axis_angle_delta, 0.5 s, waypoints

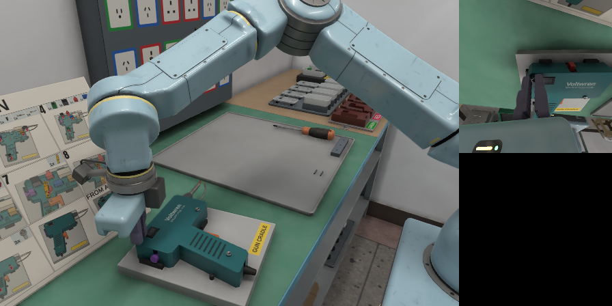R 531 294 66, 0 0 -100, 42 -91 0, 7. Base. Camera 199 555 414, 48 -75 -46, -84 -55 1

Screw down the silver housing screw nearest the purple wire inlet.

position: -0.3 0.0 -0.1; rotation: 0.00 0.00 -1.00 38.1; gripper: 0.0
base: 0.0 0.0 0.0
